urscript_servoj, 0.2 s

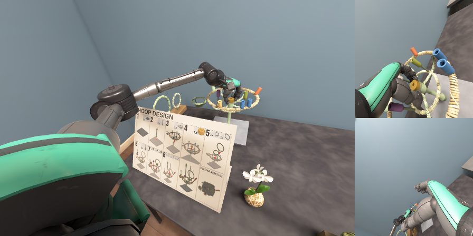R joints 35 63 19 121 -73 51 -99, 471 -223 535, 12 99 4, 99 -12 -5, 96, tips 15 -12 123, 21 106 124, 4 106 125, -13 107 122, -28 104 102. L joints 97 62 -83 85 74 -45 7, 683 332 201, 23 8 -97, -93 33 -19, 28, tips 17 -24 124, 23 -67 125, 6 -68 125, -10 -41 57, -22 -40 52. Torso joints 180. Base. Head 48 28. Camera 152 68 521, 48 66 -57, 73 -67 -15
servoj([0.6165, 1.0995, 0.3250, 2.1045, -1.2688, 0.8943, -1.7328]) # right
rq_move(0) # right
set_thumb([0.015, -0.012, 0.123]) # right
set_index([0.021, 0.106, 0.124]) # right
set_middle([0.004, 0.106, 0.125]) # right
set_ring([-0.013, 0.107, 0.122]) # right
set_little([-0.028, 0.104, 0.102]) # right
servoj([1.6934, 1.0765, -1.4547, 1.4796, 1.2885, -0.7865, 0.1171]) # left
rq_move(180) # left
set_thumb([0.017, -0.024, 0.124]) # left
set_index([0.023, -0.067, 0.125]) # left
set_middle([0.006, -0.068, 0.125]) # left
set_ring([-0.010, -0.041, 0.057]) # left
set_little([-0.022, -0.040, 0.052]) # left
set_torso([0.180])
set_base([0.000, 0.000, 0.0000])
set_head([0.8429, 0.4809])

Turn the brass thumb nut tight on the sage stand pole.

servoj([1.7137, 1.0183, -1.4830, 1.5531, 0.9050, -0.9889, 0.6862]) # left
rq_move(166) # left
set_thumb([0.016, -0.022, 0.124]) # left
set_index([0.023, -0.070, 0.125]) # left
set_middle([0.006, -0.070, 0.125]) # left
set_ring([-0.010, -0.041, 0.056]) # left
set_base([0.000, 0.000, 0.0003])
set_head([0.8415, 0.4802])
